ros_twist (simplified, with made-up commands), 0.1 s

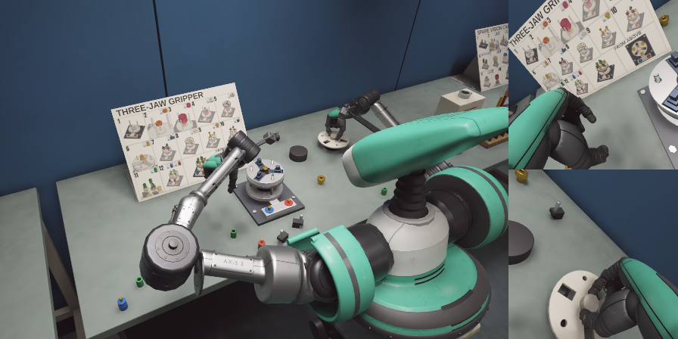R 664 -300 52, 0 0 -100, 98 17 0, 11, tips 16 29 124, 16 65 125, 6 45 63, -10 42 56, -22 42 51. L 498 235 138, 1 0 -100, -98 -20 -1, 23, tips 15 -20 125, 15 -73 125, 6 -43 74, -10 -40 66, -22 -39 59. Base. Camera -258 560 840, 69 -38 -62, -47 -88 2

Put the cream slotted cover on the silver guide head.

right_twist: {linear: {x: 0.000, y: 0.000, z: 0.000}, angular: {x: 0.00, y: 0.00, z: 0.00}}
right_gripper: {position: 0.000}
right_thumb: {thumb_x: 0.000, thumb_y: 0.000, thumb_z: 0.000}
right_index: {index_x: 0.000, index_y: 0.000, index_z: 0.000}
right_middle: {middle_x: 0.000, middle_y: 0.000, middle_z: 0.000}
right_ring: {ring_x: 0.000, ring_y: 0.000, ring_z: 0.000}
right_little: {little_x: 0.000, little_y: 0.000, little_z: 0.000}
left_twist: {linear: {x: -0.022, y: 0.224, z: -0.079}, angular: {x: -0.02, y: 0.03, z: -1.05}}
left_gripper: {position: 0.023}
left_thumb: {thumb_x: 0.000, thumb_y: 0.000, thumb_z: 0.000}
left_index: {index_x: 0.000, index_y: 0.000, index_z: 0.000}
left_middle: {middle_x: 0.000, middle_y: 0.000, middle_z: 0.000}
left_ring: {ring_x: 0.000, ring_y: 0.000, ring_z: 0.000}
left_little: {little_x: 0.000, little_y: 0.000, little_z: 0.000}
cmd_vel: {linear: {x: 0.000, y: 0.000}, angular: {z: 0.00}}
